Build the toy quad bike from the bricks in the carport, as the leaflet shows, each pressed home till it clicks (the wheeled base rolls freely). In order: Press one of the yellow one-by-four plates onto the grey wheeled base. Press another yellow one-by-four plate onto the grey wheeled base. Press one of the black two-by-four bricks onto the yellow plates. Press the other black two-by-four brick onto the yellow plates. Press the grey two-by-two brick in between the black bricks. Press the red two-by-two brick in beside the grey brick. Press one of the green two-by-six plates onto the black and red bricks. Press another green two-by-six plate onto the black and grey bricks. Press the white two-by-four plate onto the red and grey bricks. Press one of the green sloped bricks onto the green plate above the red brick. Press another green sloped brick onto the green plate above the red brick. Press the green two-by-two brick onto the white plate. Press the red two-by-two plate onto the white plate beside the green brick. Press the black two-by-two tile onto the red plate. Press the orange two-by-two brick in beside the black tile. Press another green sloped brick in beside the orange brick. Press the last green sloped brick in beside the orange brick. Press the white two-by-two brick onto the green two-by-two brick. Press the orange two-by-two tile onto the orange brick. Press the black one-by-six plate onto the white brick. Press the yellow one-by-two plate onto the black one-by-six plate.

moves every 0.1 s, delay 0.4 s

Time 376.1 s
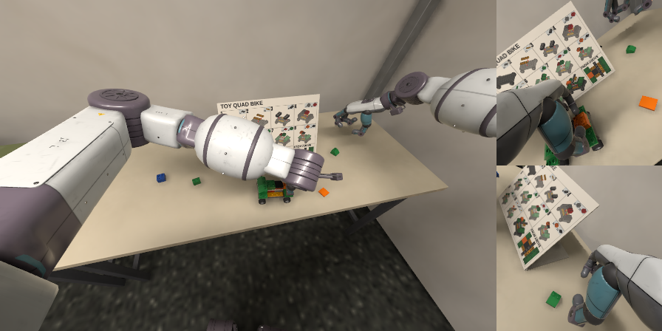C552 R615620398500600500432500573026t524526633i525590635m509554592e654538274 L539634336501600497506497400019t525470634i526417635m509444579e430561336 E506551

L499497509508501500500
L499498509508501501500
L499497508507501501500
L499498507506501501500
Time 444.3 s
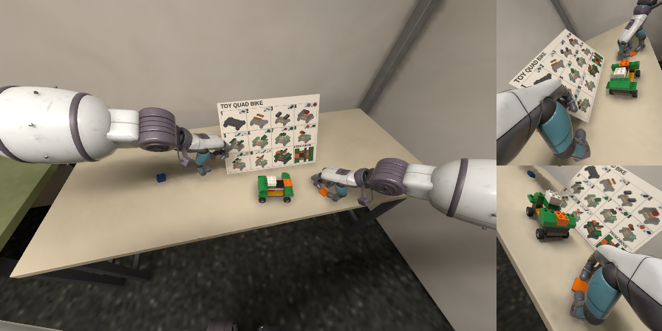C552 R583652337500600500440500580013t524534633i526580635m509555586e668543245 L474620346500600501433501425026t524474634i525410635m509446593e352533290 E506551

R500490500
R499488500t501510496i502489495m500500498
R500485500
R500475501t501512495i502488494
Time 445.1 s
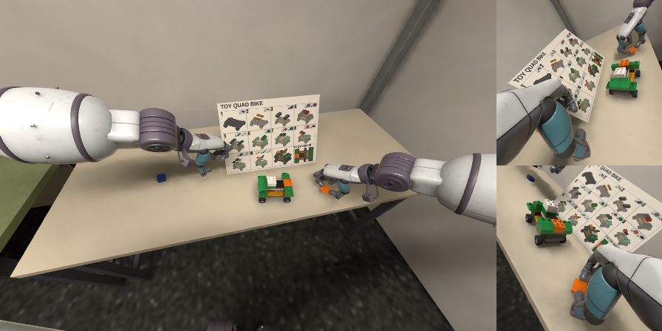C552 R583645337500600500440500580013t524534634i526580636m509555582e669540242 L474620346500600500433501425026t524474634i525410635m509446593e352533290 E506551

R471470501495514502500i503486493
R457481502493520503500
R449492502492523503500e484494547
R446499501491525503500
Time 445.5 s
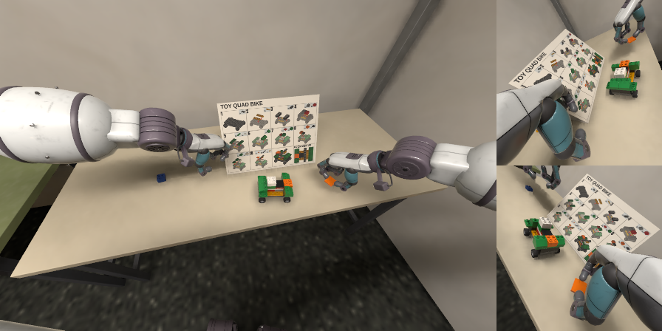C552 R582629337500600500441500581013t524534634i526580636m509555581e670535238 L474620346500600501433501425026t524474634i525410635m509446593e351533290 E506551

R445501501490525503500
R450506501491523502500
R459515500492519501500e470504551
R473521500495513500500
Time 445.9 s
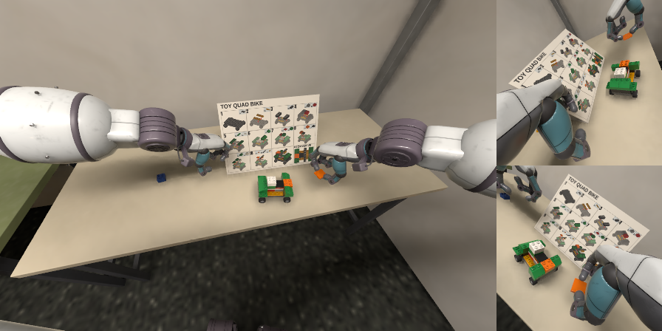C552 R567620337495600492463506593013t524534634i527579636m509556580e666532249 L474620346500600501433501425026t524474634i525410635m509446593e351533290 E506551

R487522500498506500500
R497518499
R501508500
hold
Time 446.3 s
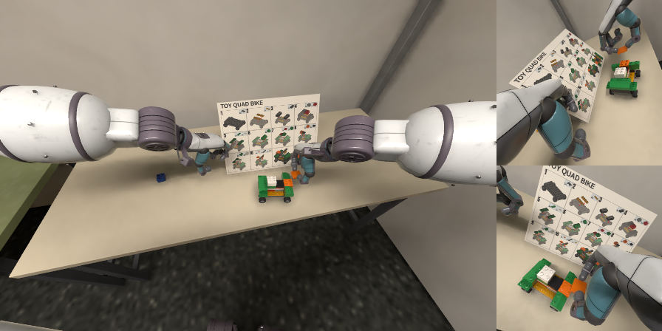C552 R547623337488598482494518598013t524534634i527579636m509556580e656533271 L474620346500600500433501425026t524474634i525410635m509446593e352533290 E506551

R500500500
hold
hold
R499500499500501499500
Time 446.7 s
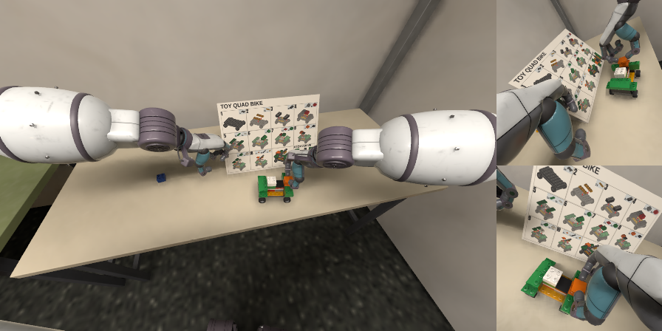C552 R543630337487597481500520598013t524534634i527579636m509556580e652537277 L474620346500600501433501425026t524474634i525410635m509446593e351533290 E506551

R499501499500503498500
R499502499
R500503500t503515494m500500499
R500503500
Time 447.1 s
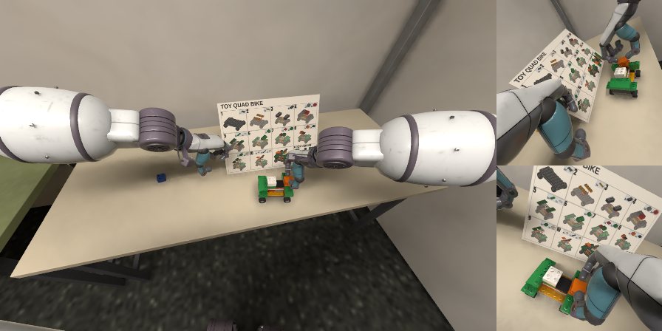C552 R543630337487597481499519598013t524534634i527579636m509556580e652537277 L474620346500600501433501425026t524474634i525410635m509446593e352533290 E506551

R500504500
R500503499
R500502498
R500502497
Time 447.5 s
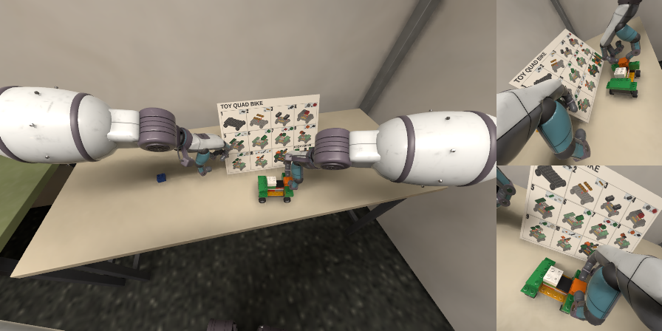C552 R543631337488597481502519598013t524534634i527579636m509556580e651537278 L474620346500600501433501425026t524474634i525410635m509446593e352533290 E506551

hold
R501502499
R501502501
R500502500
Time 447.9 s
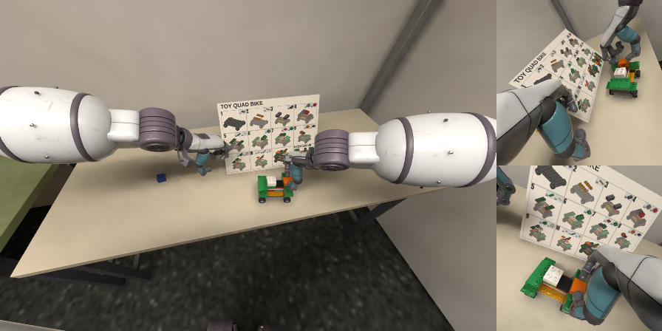C552 R543631337488598481502519598014t526534634i527579635m509556579e651538278 L474620346500600501433501425026t524474634i525410635m509446593e352533290 E506551

R500502498
R500502497503500499500
R500502497506500500500e503503496
R500502497508500500500
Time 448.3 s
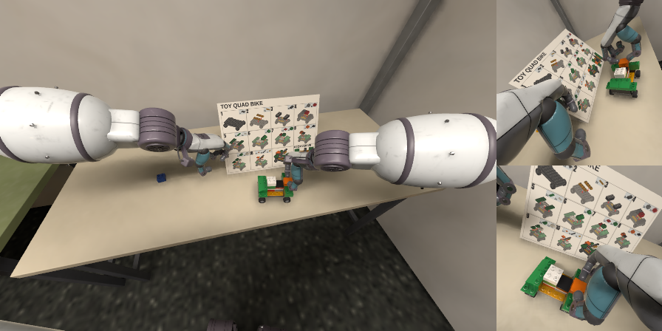C552 R543631337488598482502519598014t526533634i527579635m509556579e651538278 L474620346500600501433501425026t524474634i525410635m509446593e352533290 E506551

R500502497508499500500
R500503498508499500500
R500503499507500500500
R500503500
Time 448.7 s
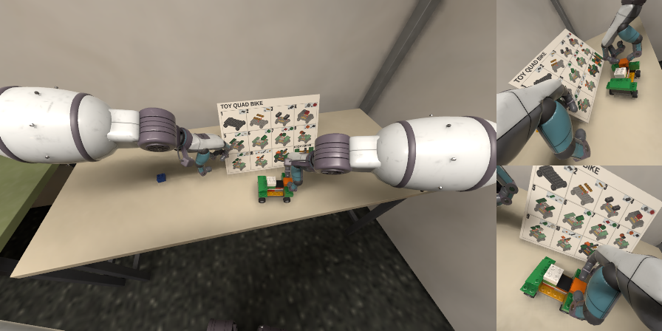C552 R543631337488598486503515599014t526533634i527579635m509556579e652539277 L474620346500600500433501425026t524474634i525410635m509446593e352533290 E506551

R500504501
R501505501
R501506501500500500500
R501507501
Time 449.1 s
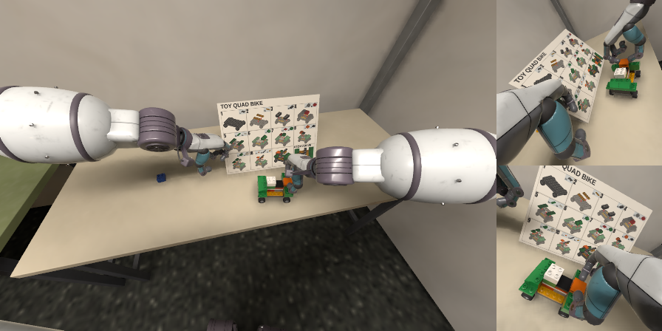C552 R543632337488599497502503600014t526533634i527579635m509556579e653542275 L474620346500600501433501425026t524474634i525410635m509446593e352533290 E506551

hold
R501506501
R501505501
Rt500515494
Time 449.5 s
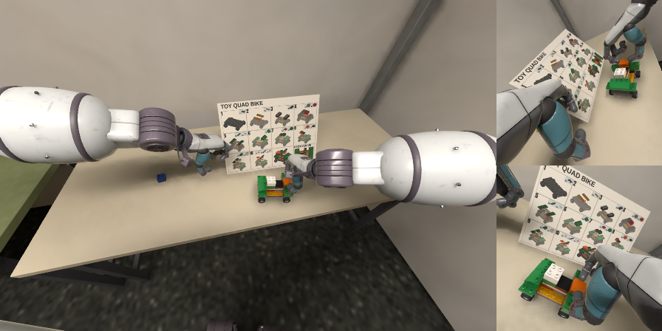C552 R543632337488599498502502600014t526533634i527579635m509556579e654542275 L474620346500600501433501425026t524474634i525410635m509446593e352533290 E506551

hold
hold
R500502500
R500499500
R499498500e500496501
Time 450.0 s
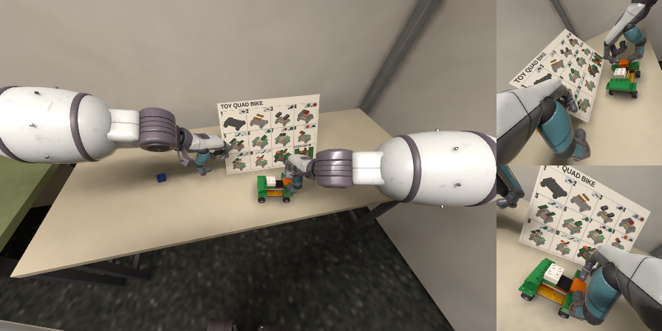C552 R543632337488599498502502600014t526534634i527579635m509556579e654542275 L474620346500600501433501425026t524474634i525410635m509446593e352533290 E506551

R500497500e499495501
R500497500
hold
R500500500
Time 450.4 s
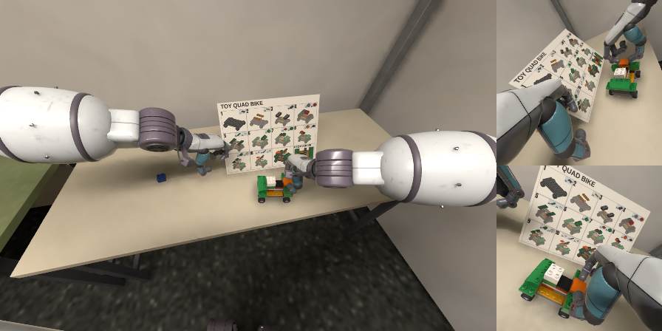C552 R543632336488599498502503600014t525534634i527579635m509556579e654542274 L474620346500600501433501425026t524474634i525410635m509446593e352533290 E506551

hold
R500500500499500500500
R500500502495499499500
R500500504490499498500
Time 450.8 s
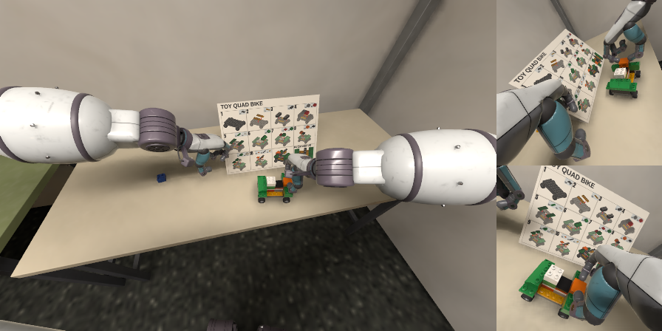C552 R543631337488599498502502600014t525534634i527579635m509556579e653541275 L474620346500600501433501425026t524474634i525410635m509446593e352533290 E506551

R500499505487499498500
R500499505487499498500
R501500503491499499500
R501501501496500500500
R500503499
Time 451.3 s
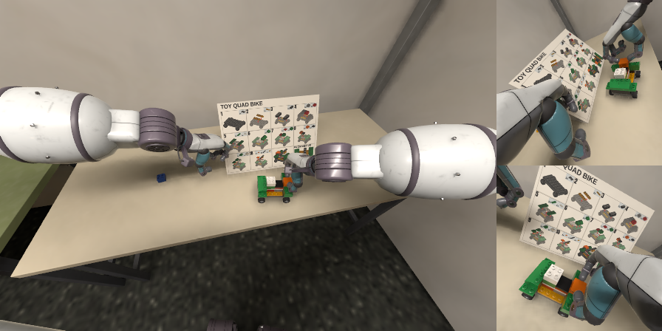C552 R543631337489599491501509600014t525534634i527579635m509556579e652539277 L474620346500600501433501425026t524474634i525410635m509446593e351533290 E506551

R500504499
R500503499
R500503498
R500503497e499498501
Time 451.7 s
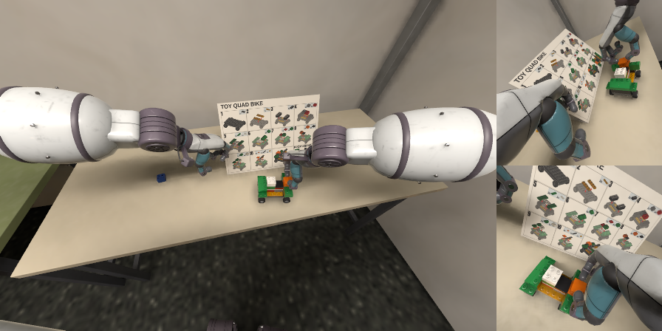C552 R543631337491597478500522598014t525534634i527579635m509556579e650536280 L474620346500600501433501425026t524474634i525410635m509446593e352533290 E506551

hold
R500501499
R500501501
R500501500
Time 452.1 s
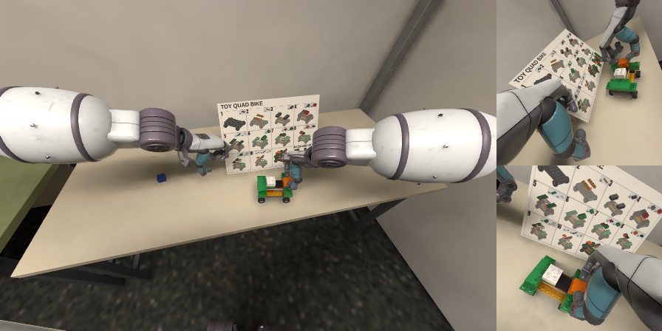C552 R543632337490597479501522598014t525534634i527579635m509556579e650537280 L474620346500600501433501425026t524474634i525410635m509446593e352533290 E506551

R500501499
R500502498504500500500
R500502498507500500500
R500502497509500500500
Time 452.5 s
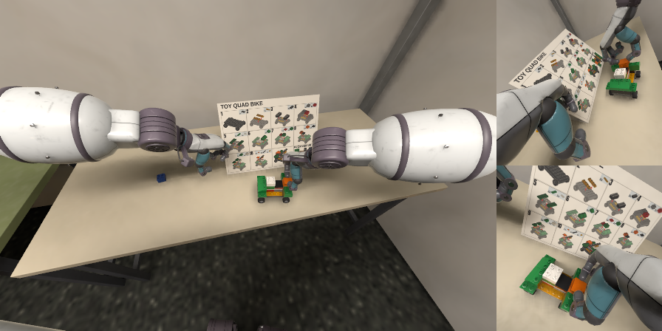C552 R543632337490597478501522598014t525533634i527579635m509556579e650536280 L474620346500600501433501425026t524474634i525410635m509446593e352533290 E506551

R500502498508500500500
R500503498508500500500
R500503498507500500500
R500504499
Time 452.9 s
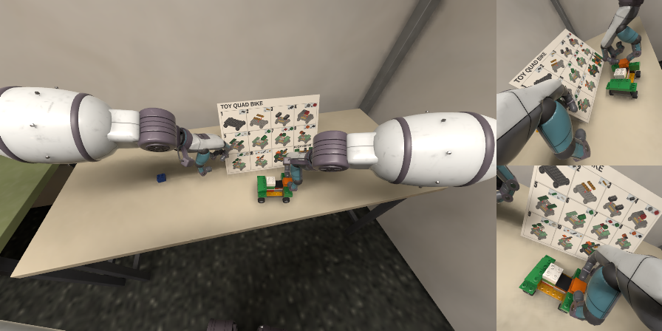C552 R543632337490598483501517599014t525534634i527579635m509556579e651537279 L474620346500600501433501425026t524474634i525410635m509446593e352533290 E506551

R500504501e498500502
R500506501
R500507500
hold
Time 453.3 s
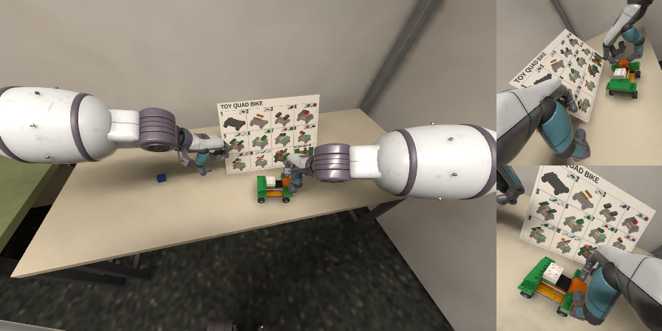C552 R543632337491599494501506600014t525534634i527579635m509556579e652541276 L474620346500600501433501425026t524474634i525410635m509446593e352533290 E506551

hold
hold
R501505501
hold
